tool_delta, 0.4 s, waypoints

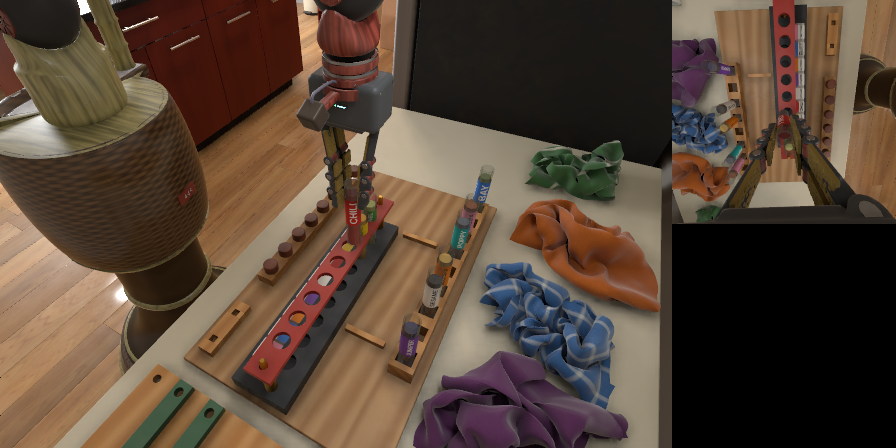R 8 375 445, 0 100 0, -87 0 49, 22. Camera 595, -3 70 71, 100 4 0

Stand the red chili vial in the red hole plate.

R501508509499501500490
